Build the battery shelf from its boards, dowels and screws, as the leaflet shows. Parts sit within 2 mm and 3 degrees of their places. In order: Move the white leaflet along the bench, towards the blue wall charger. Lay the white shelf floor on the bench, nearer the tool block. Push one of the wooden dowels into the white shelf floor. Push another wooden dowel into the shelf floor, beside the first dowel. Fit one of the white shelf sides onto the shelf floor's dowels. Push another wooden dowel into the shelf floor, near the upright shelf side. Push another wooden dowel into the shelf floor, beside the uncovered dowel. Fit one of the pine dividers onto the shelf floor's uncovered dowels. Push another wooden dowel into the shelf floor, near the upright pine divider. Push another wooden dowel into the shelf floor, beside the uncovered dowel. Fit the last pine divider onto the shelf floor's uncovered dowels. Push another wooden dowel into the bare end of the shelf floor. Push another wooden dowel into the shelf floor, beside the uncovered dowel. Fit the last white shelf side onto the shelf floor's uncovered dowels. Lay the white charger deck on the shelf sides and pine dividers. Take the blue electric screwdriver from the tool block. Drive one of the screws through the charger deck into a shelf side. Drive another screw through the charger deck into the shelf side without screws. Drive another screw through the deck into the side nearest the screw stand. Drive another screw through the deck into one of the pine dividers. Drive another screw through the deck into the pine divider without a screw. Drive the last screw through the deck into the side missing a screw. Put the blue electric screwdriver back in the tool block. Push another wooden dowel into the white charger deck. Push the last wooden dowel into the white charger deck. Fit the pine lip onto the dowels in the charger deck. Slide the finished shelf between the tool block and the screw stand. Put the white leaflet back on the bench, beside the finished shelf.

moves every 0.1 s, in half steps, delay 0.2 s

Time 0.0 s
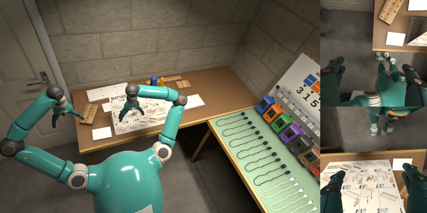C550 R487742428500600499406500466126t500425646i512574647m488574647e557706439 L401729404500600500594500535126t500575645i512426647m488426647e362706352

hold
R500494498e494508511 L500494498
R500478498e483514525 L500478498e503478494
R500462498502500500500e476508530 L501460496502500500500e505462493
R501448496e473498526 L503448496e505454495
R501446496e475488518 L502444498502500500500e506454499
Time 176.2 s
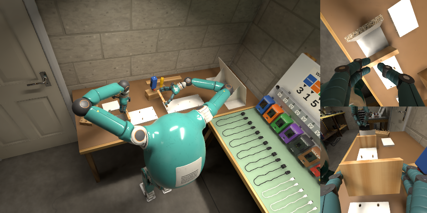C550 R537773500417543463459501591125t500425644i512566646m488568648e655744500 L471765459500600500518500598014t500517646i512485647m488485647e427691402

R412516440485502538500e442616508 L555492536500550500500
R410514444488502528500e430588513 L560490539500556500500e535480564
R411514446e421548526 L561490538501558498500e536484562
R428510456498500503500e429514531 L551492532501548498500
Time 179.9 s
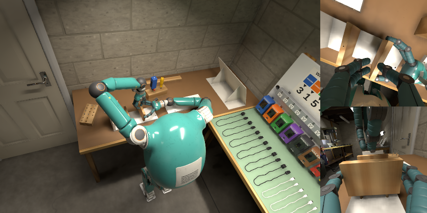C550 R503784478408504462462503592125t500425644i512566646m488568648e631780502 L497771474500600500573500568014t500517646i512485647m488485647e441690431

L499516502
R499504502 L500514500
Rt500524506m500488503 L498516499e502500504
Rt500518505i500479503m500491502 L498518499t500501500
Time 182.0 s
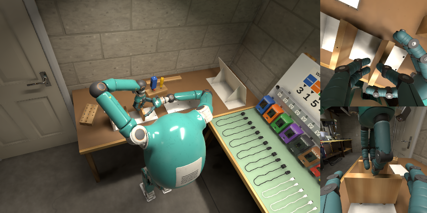C550 R503773477408512462461491592126t500421643i512579644m488578645e630761512 L497775475501600501573499568013t500515645i512485647m488485647e441690432

R499494502503500499500 Lt500508503
hold
Rt500506502i500495502m500494502 Lt500509503
Rt500513502i500487502m500487502
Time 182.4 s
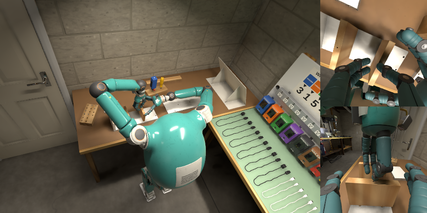C550 R503771477409514462460489591126t500421643i512579644m488578645e629757513 L497775474501600501573499568013t500515645i512485647m488485647e441690432

hold
Ri500489501m500488501
Rt500507500i500488500m500488500
Rt500508500i500488500m500488500
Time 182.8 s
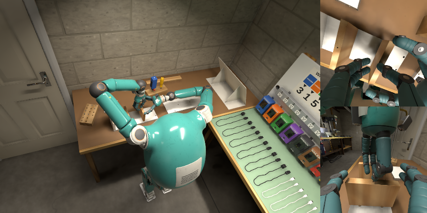C550 R503771477409514462460489591115t500433645i512566646m488565647e629757513 L497775474501600501573499568013t500516645i512485647m488485647e441690432

Ri500495500m500496500 Lt500509503
Rt500506500i500495500m500496500
Rt500504500i500499500m500500499
Rt500500501i500494500m500494500
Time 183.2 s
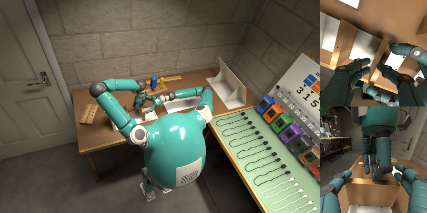C550 R503771477409514462460489591098t500441646i512556647m488556647e629757513 L497775474501600501573499568013t500516645i512485647m488485647e441690432

Rt500499500i500498500m500498500 Lt500509503
Rt500502500i500497500m500497500
Rt500513500i500491500m500491500
R499498502t500503500i500498500m500499500 L498516499
Ri500502500m500502500
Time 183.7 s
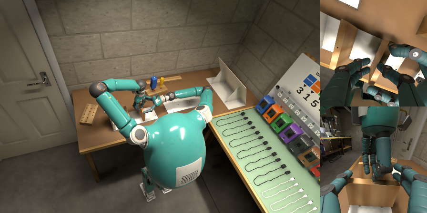C550 R503771477409514462460489591093t500442646i512553646m488552647e629757513 L497775474501600501573499568014t500516645i512485647m488485647e441690432

Rt500496499
R499498502
Rm500502500
hold
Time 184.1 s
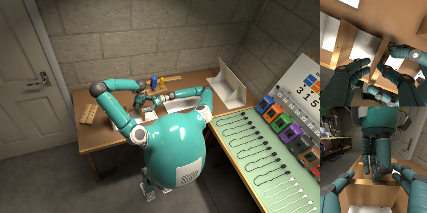C550 R503771477409514462460489591089t500446646i512552647m488552647e629756513 L497775474501600501573499568014t500516645i512485647m488485647e441690432

R500500500
hold
R499506502
R501514503
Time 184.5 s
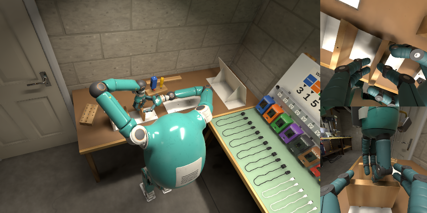C550 R503771477409514462460489591089t500446645i512553647m488553647e629756513 L497775474501600501573499568014t500516645i512485647m488485647e441690432

R499520502
R499520502 Lt500508503
R499518502 L498522499
R500520500 L498528499
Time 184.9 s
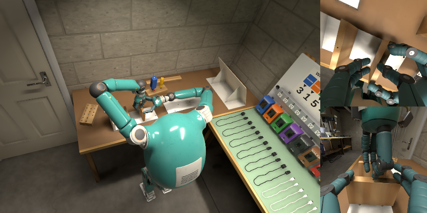C550 R503774477408514462460489591089t500446645i512553647m488553647e629760512 L497775474501600501573499568014t500516645i512485647m488485647e441690432

R500524500 L498530499
R501526503 L497532498
R500530504 L497534498
R500532504 L497536498
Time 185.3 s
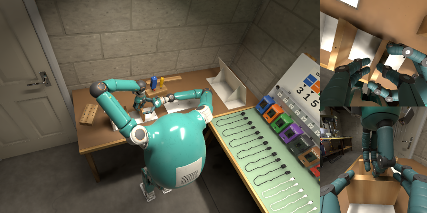C550 R503776477408513462460490591089t500447645i512553647m488553647e629762511 L497776475501600502573498568012t500514644i512485647m488485647e441691432

R500530504t500498500 L495534497
Lt500511505
Rt500497501m500499500 Lt500512506
hold
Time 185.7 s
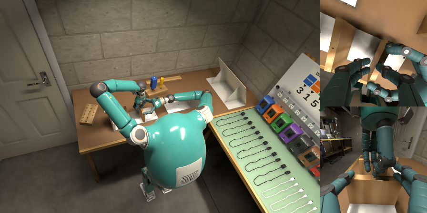C550 R503777477408512462460491591089t500447645i512553647m488554646e630766510 L498778475501600502573498568011t500513643i512485647m488485647e441692433

R500526504504500498500 L493530496t500513506
R498530503499502495500 L493538496
R499534502495502493500t500496500 L493544496t500514506
R499534502495502493500 L494546494
R499534502t500496499 L492548493t500516507
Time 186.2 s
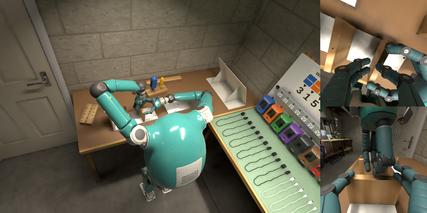C550 R503778477408512461460492592089t500447646i512553647m488554646e630766510 L498778475501600503573497568010t500512643i512485647m488485647e441692433

R501534503502500497500t500496499m500498501
R500532504508500498500m500497501 L491544492t500518508
R496502507499500497500t500495499 L495502504500500500500
Lt500519508
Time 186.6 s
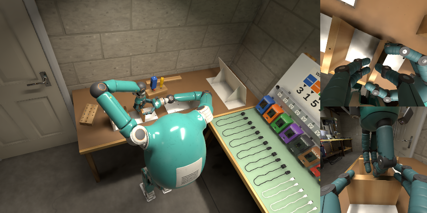C550 R503778476408511462461491592089t500447646i512553647m488555646e630768509 L498779475502600503573496568009t500511643i512485647m488485647e441692433

R496504502 L499508506
R498506499500500500500
Lt500509502
R503496499500498496500t500491500i500509500m500509500 L500500500t500508502
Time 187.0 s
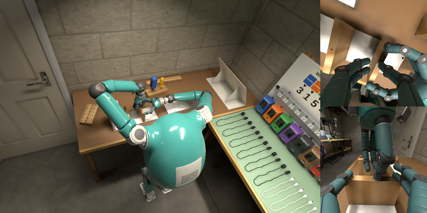C550 R502778477408511462461492592091t500443645i512553647m488552647e630767510 L497778475502600504573495568017t500520648i512485647m488485647e440692432

R509478501505498491500t500481498i500517500m500520499 L496482495t500507501
R519460504507500481500t500477497i500521499m500528497 L484468495497498501500t500499499
R532456509504502470500t500485497i500520496m500522495 L464470498497496501500t500491497
R538456518500504463500t500493499m500511497e516346505 L448478502499492502500t500490497
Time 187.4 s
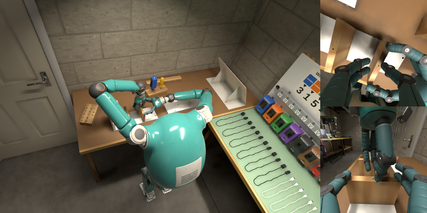C550 R504775477409516462460492591115t500431645i512564647m488564647e630752514 L497775475502600504573496568024t500527649i512485647m488485647e439691430

R551464524502504460500t500496499m500503498e532382484 L433488505499490502500
R573478537510502459500e556410467 L412498509499488502500
R592488544514502460500t500499500e567434456 L396506509498484503500t500499499
R596496546514500460500e565452455 L391508509496484502500
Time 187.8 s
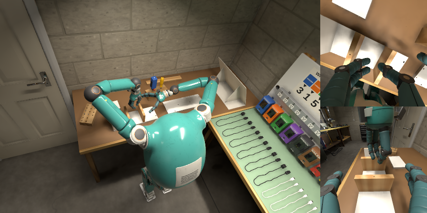C550 R512767480415538464461499592126t500420643i512579643m488580644e634729514 L487770475501600503569497572015t500517646i512485647m488485647e435691423

R598498547515500458500t500501500 L390506511498484503500
R596498546517498459500 L390508511498484503500
R598500547517498459500 L390508511498484503500e484514472
R598500547517500459500 L388508510498484503500
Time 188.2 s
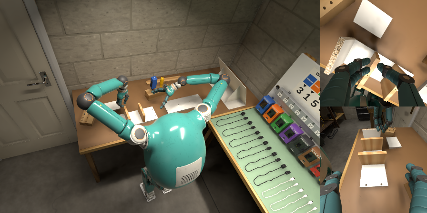C550 R535765491432568472462500593126t500419642i512580643m488580643e650715501 L460771477499600501559500581014t500516646i512485647m488485647e426697412

R598500547518500457500 L390506511498484503500
R598500547516498456500 L391510509496484502500
R598500547515498458500 L390516511498484503500
R598500547517500459500 L392528512498484503500
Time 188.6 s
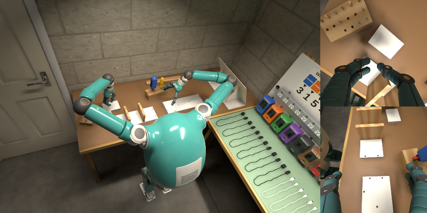C550 R557765501455588482462500593126t500419642i512580643m488580643e656711495 L437772479497600499549502587014t500516646i512485647m488485647e424701408

R594500545517500459500 L396536509498484503500e497518517
R591500543517498459500 L397540510498484503500
R579502539514498464500 L402544510498484503500
R557502528509498473500 L415556507498484503500
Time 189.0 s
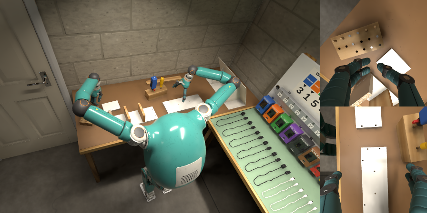C550 R578765511483598493463500593126t500419642i512580643m488580643e659710491 L413778481496600497538504592014t500516646i512485647m488485647e423705411

R534502517506498482500 L441558505498486503500
R512502507 L473552503498490503500
R503502502 L495536501499494502500
L502518501
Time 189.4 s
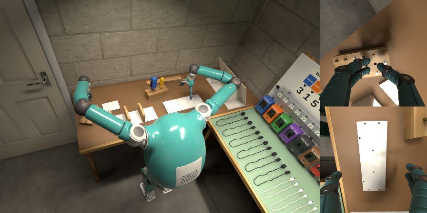C550 R589765517499600500462500592126t500419642i512580643m488580643e659710491 L398788482495600495529507596014t500516646i512485647m488485647e422711416

hold
hold
hold
hold
